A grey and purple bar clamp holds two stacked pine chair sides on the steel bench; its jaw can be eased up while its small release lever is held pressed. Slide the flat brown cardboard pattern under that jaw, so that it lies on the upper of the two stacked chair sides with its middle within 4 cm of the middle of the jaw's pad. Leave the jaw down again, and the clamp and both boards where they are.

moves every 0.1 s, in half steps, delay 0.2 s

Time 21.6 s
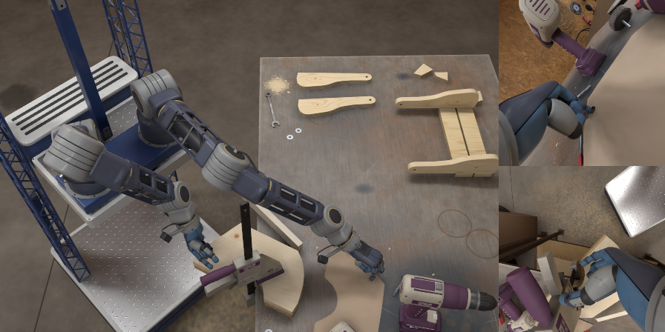C551 R460830439569538438472593525042t513502604i513577605m505537562r491534556e396721447 L571857441528594482419533548000t517463567i515460605m505464562r492467556e471780481

L476514527i501506498
L475514525
R499498502 L478512524i501509498
L484506518503498502500i501509498
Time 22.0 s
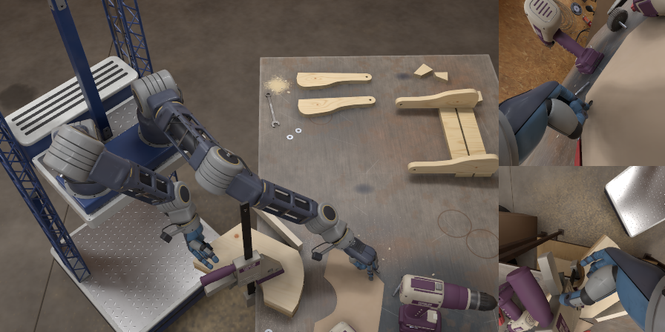C551 R460830439569537438472593525042t513502604i513577605m505537562r491534556e396721447 L567858444528594482419534548000t517463567i513451607m505464562r492467556e467779477

L492498514i502510497e497486501
L496482510i502512496e502474504
L499468506502498504500i502511496e503462507
L507476497506492513500i500503499e531450526
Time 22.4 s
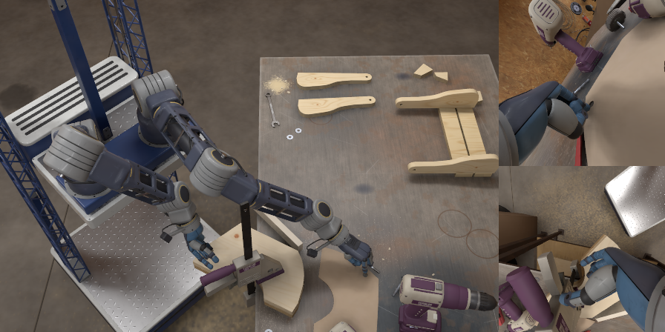C551 R460830439569537438472593525042t513502604i513577605m505537562r491534556e396721447 L565857447528594483419533548000t517463567i514455606m505464562r492467556e464777476

L516496493510486522500i499497501e570444558
L518504494509486520500i499496502e582452572
L513494494506490513500e575464572
L507498493505492510500e570480574
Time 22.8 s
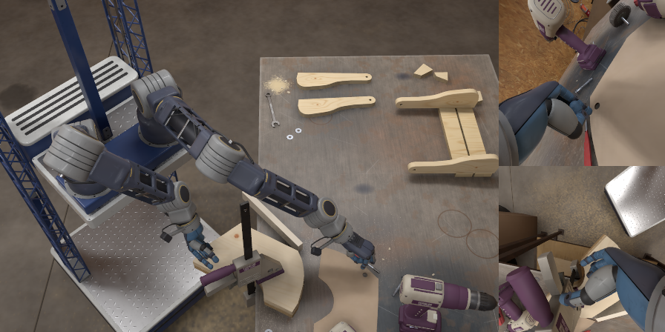C551 R460830439569537438472593525042t513502604i513577605m505537562r491534556e396721447 L566855447520597489413523544000t517463567i515463603m505464562r492467556e471768482

L507500493505492510500e571498579
L514492492505492510500e570518581
L520486491507488516500e560546566
L521490492508486521500
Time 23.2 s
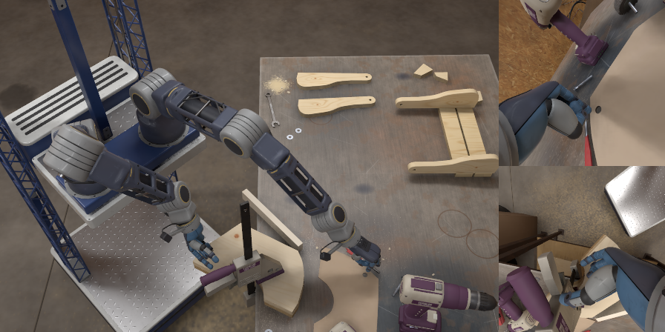C551 R460830439569537438472593525042t513502604i513577605m505537562r491534556e396721447 L569855445513599494409514538000t517463567i514460605m505464562r492467556e486764497

L509500496506490518500
hold
hold
hold
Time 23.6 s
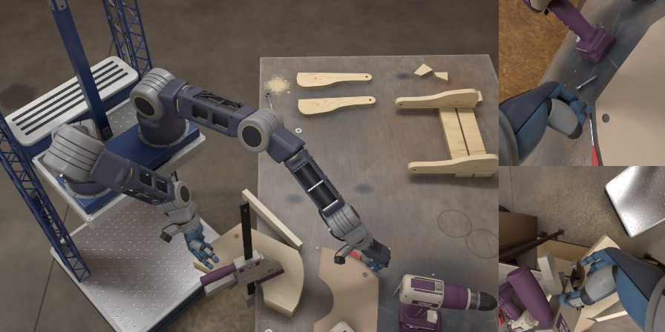C551 R460830439569537438472593525042t513502604i513577605m505537562r491534556e396721447 L573854444501600500405501530000t517463567i514460604m505464562r492467556e495774507

L497498501
hold
L494498501
hold
L497498501
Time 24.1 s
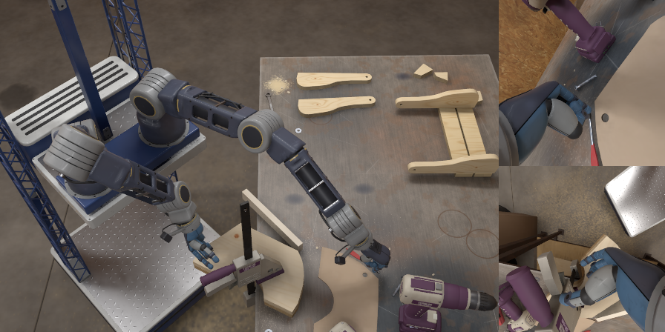C551 R460830439569537438472593525042t513502604i513577605m505537562r491534556e396721447 L572854444500600500405500530000t517463567i514460604m505464562r492467556e495774507

hold
hold
Li500499500
Lt500500508i499491502
Lt499508525i498475504
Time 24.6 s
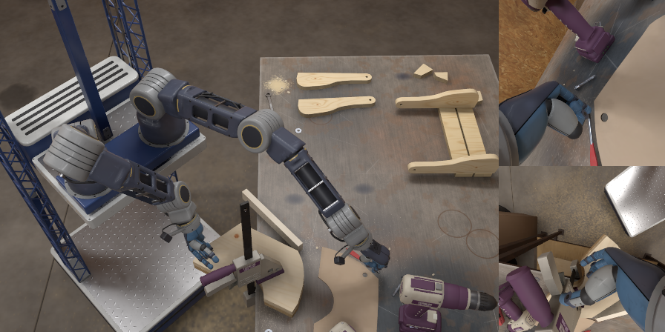C551 R460830439569537438472593525042t513502604i513577605m505537562r491534556e396721447 L572854444500600500405500530000t517463567i514460604m505464562r492467556e495774507

Lt497528535i498462501
Lt496543527i499462497
Lt497537512i500475495
Lt498523500
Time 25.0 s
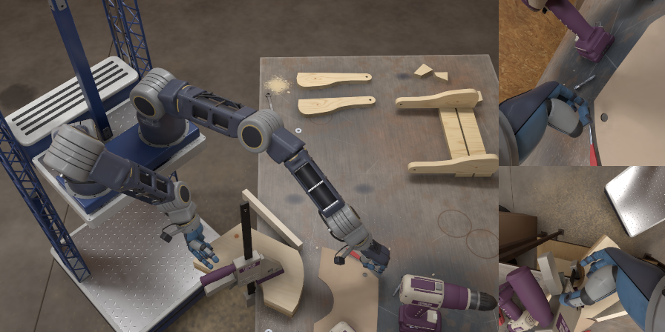C551 R460830439569537438472593525042t513502604i513577605m505537562r491534556e396721447 L572854444500600500405500530008t516470592i512436608m505464562r492467556e495774507

Lt499510498
Lt500505499
hold
hold
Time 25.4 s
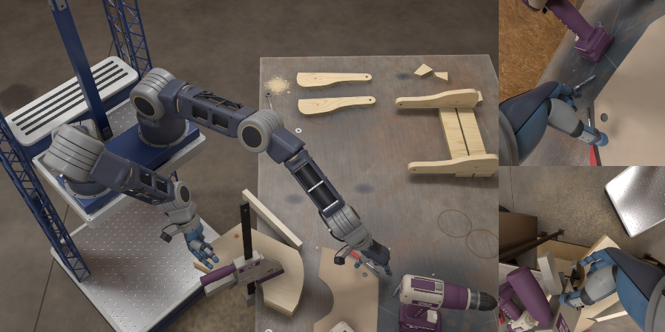C551 R460830439569537438472593525042t513502604i513577605m505537562r491534556e396721447 L572854444500600500405500530056t513508604i512415605m505464562r492467556e495774507

Lt500494501i500503500
Lt500490498i500510494
Lt500488494i500510491
Lt500487488i500508487
Lt500488489i501508490
Lt500493496i500502499
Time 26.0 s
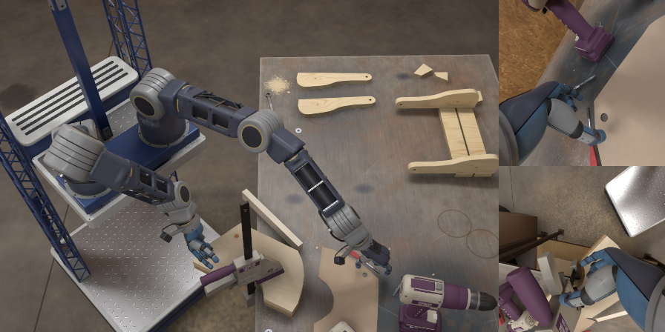C551 R460830439569537438472593525042t513502604i513577605m505537562r491534556e396721447 L572854444500600500405500530043t513500602i512426602m505464562r492467556e495774507

Lt500492499i501508498m500500498r500499498
Lt500498498i500502498m501500500r500499500
Lt500501497i500501497m500500501
Lt500501498i500500499m500500501r500500501
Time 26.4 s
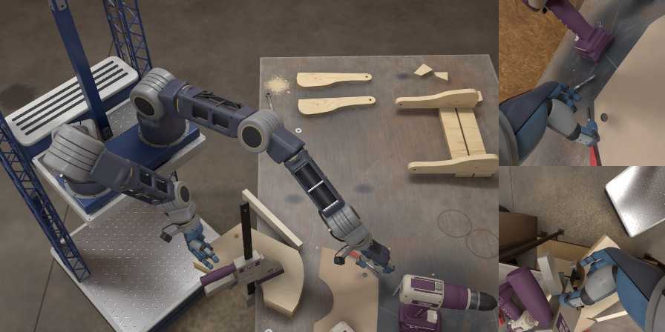C551 R460830439569537438472593525042t513502604i513577605m505537562r491534556e396721447 L572854444500600500405500530028t513488593i513432594m505464562r492466555e495774507

Lt500499499
Li500501500
hold
hold
hold
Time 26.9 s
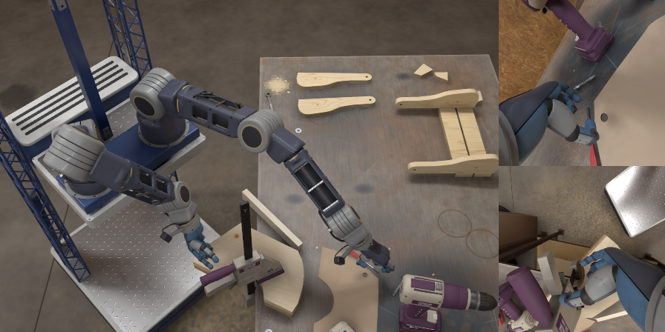C551 R460830439569537438472593525042t513502604i513577605m505537562r491534556e396721447 L572854444500600500405500530025t513486590i513435591m505464562r492466556e495774507

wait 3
L503520495500504500500
L506538490500506500500
L504538493
L501522498
L499516502
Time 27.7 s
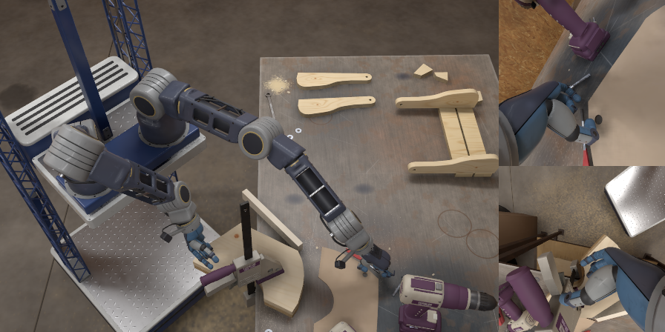C551 R460830439569538438472593525042t513502604i513577605m505537562r491534556e396721447 L573859443500600500406500533024t513486590i513435591m505464562r492466556e495780506

L496520502
L496520502
Lt501500501
Lt502501501
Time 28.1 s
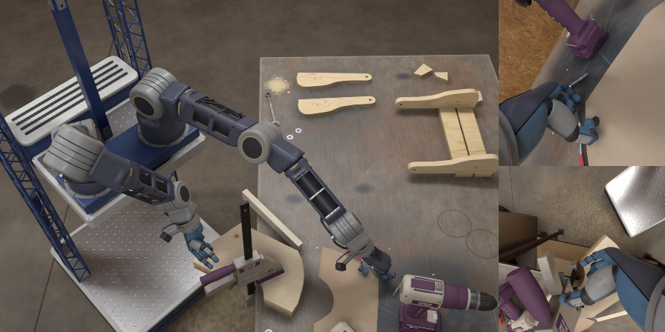C551 R460830439569537438472593525042t513502604i513577605m505537562r491534556e396721447 L574860442501600500406501533024t512486590i513435591m505464562r492466556e494784505

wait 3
Lt502497501i501505500
Lt501496501
Li501505500
Li500505500
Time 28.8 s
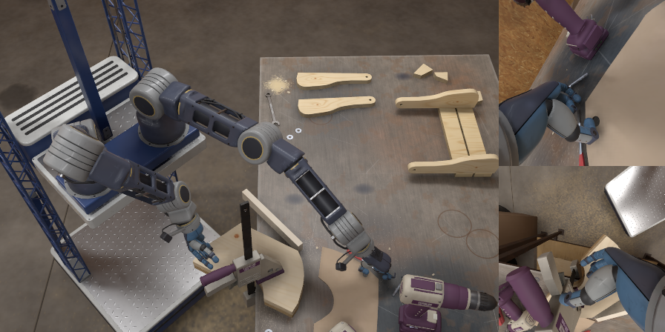C551 R460830439569537438472593525042t513502604i513577605m505537562r491534556e396721447 L574861442500600500406500533022t513485590i513436591m505464562r492466556e494785505

Li500505500
Lt501497501i500505500
Lt501497502i501505500
Lt501497502i501505500
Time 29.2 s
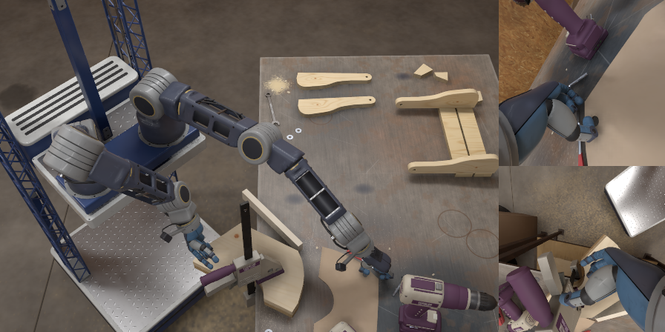C551 R460830439569537438472593525042t513502604i513577605m505537562r491534556e396721447 L574861442500600500406500533017t513482589i514443592m505464562r492466556e494785505

Lt501497502i501505500
Lt501497502i500505500
Lt501498503i500505500
Lt501498503i500505500
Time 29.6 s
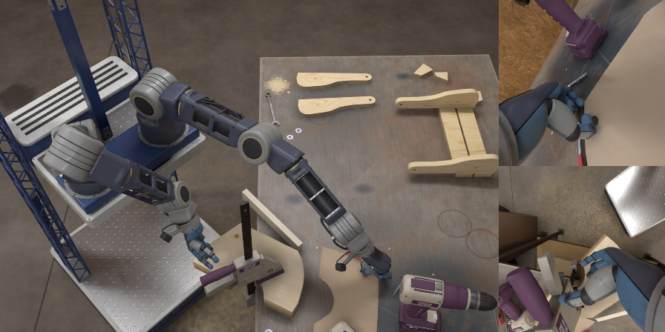C551 R460830439569537438472593525042t513502604i513577605m505537562r491534556e396721447 L574861442500600500406500533009t513478588i515449592m505464562r492466556e494785505

Lt501498503i500500499
Lt501497502i500499499
hold
Lt500498503
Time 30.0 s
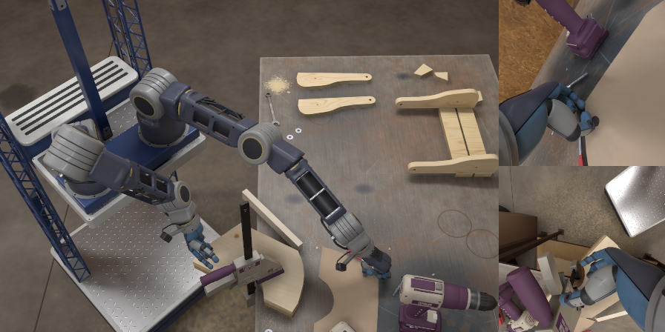C551 R460830439569537438472593525042t513502604i513577605m505537562r491534556e396721447 L574861442500600500405501533003t514473588i515452592m505464562r492466556e494785505

hold
Lt500499503
Lt500503503i500501500
Lt501498500i501506497m500500498r500500498
Lt501494498i502510494m500500497
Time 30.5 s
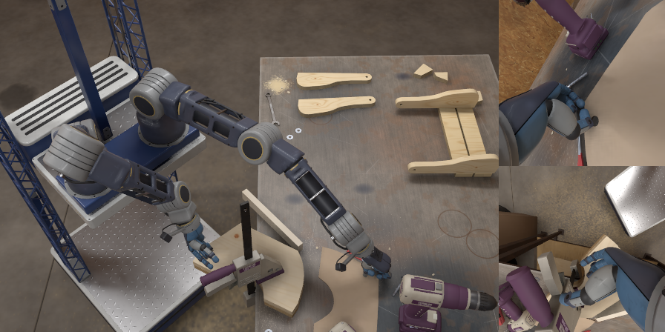C551 R460830439569537438472593525042t513502604i513577605m505537562r491534556e396721447 L574861442501600500405501533000t514469588i515451591m505464562r492466556e494785505

Lt502492498i503511494r500500497
Lt501493499i502510494m500500497
Li502509496m500500497r500500498
Lt501495500i502510496r500500498
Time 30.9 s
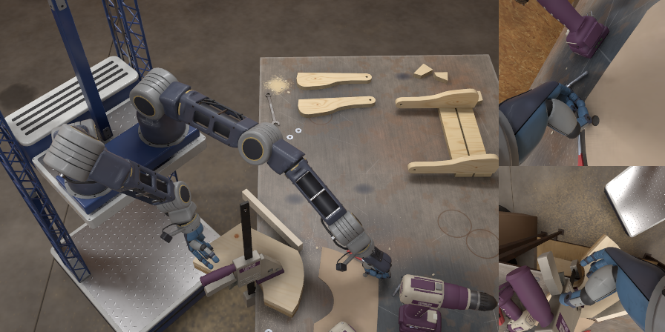C551 R460830439569537438472593525042t513502604i513577605m505537562r491534556e396721447 L574862443501600500405501533000t515464585i516455589m505464559r492466553e494785505

Li502510495m500500497r500500498
Lt501494499r500500498
hold
Li502511494m500500498r500500498
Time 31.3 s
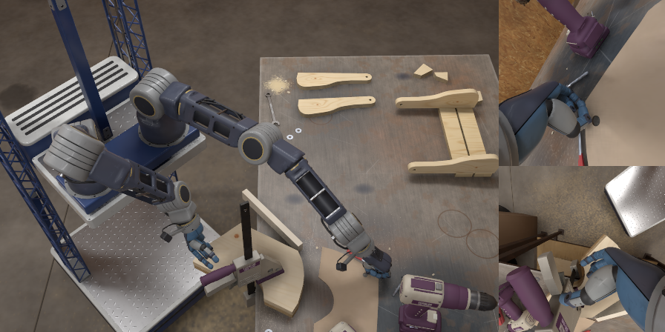C551 R460830439569537438472593525042t513502604i513577605m505537562r491534556e396721447 L574861443501600500405501532000t515464586i516455590m505464556r492466551e494785505

Lm500499498
Lt501494498r500499498
L491510499
L489494498t500499501i501505497m500500501r500500501
L489476498t499510504i499491500m500500505r500501504
L493470496t498519504i497481501r500501505
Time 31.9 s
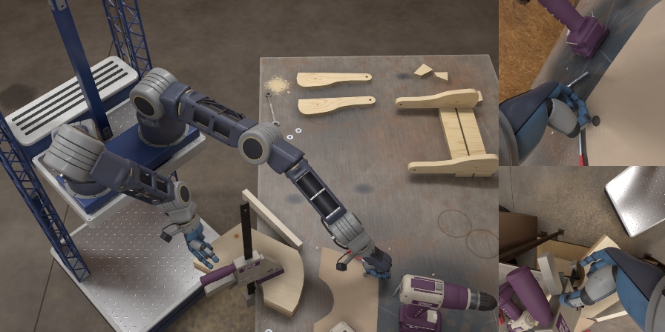C551 R460830439569537438472593525042t513502604i513577605m505537562r491534556e396721447 L574861443501600500405501533000t515464586i516456591m505463553r492465548e494785505

L497478493t499520503i497480501m500500505r500501505
L496492495t499513501m500500505r500500504
Lt499506500m500501504
hold
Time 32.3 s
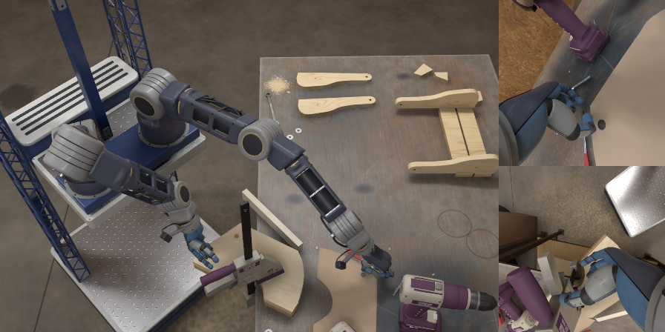C551 R460830439569537438472593525042t513502604i513577605m505537562r491534556e396721447 L573857442500600500406500533016t514480591i514440592m505463558r492466553e494781505

Lm500500501
hold
hold
L492504502500498500500
L489510503500496500500
